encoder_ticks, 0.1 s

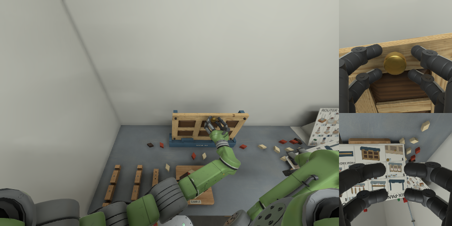R joints 57 -36 75 102 44 -129 -22, 296 -550 343, 30 -53 -79, 95 23 21, 20, tips 18 -18 131, 18 18 130, -18 18 131, -18 -18 130. L joints -62 18 47 19 -73 -73 -163, 575 -266 310, 100 0 0, 0 -98 -17, 36, tips 18 27 147, 18 -25 146, -18 -26 147, -18 26 146. Torso joints 847. Base. Head 0 45. Camera 114 -4 837, 71 0 -71, 0 -100 0
2699,1636,2903,3205,2549,583,1798,20,18,-18,131,18,18,130,-18,18,131,-18,-18,130,1340,2255,2583,2269,1221,1215,190,36,18,27,147,18,-25,146,-18,-26,147,-18,26,146,847,0,0,2048,2047,2560

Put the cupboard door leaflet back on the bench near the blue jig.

2699,1635,2903,3206,2549,582,1798,19,18,-18,130,18,17,130,-18,18,130,-18,-18,130,1330,2235,2600,2278,1229,1204,187,34,18,25,146,18,-25,146,-18,-26,147,-18,26,146,847,0,0,2048,2048,2560
